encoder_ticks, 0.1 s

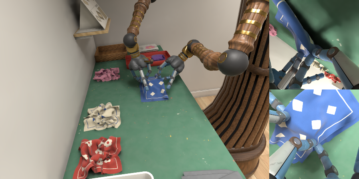R joints 14 76 -116 75 94 -68 60, 625 8 67, -23 0 -97, 97 2 -23, 0, tips 0 -5 175, 146 0 157, 0 14 179, -146 0 157. L joints 45 42 -131 115 -17 -89 95, 514 7 62, 73 1 -69, -69 -1 -73, 0, tips 0 7 176, 146 0 157, 0 -11 173, -146 0 157. Torso joints 478. Base. Camera 706 1048 644, -1 -85 -52, -99 7 -10
2204,2908,728,2900,3123,1278,2733,0,0,-5,175,146,0,157,0,14,179,-146,0,157,2559,2520,558,3361,1857,1033,3125,0,0,7,176,146,0,157,0,-11,173,-146,0,157,478,0,0,2048

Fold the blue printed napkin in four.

2206,2914,738,2903,3132,1263,2729,0,0,10,165,146,0,157,0,2,173,-146,0,158,2559,2522,571,3381,1873,1019,3107,0,0,1,173,146,0,157,0,-2,168,-146,0,157,478,0,0,2048
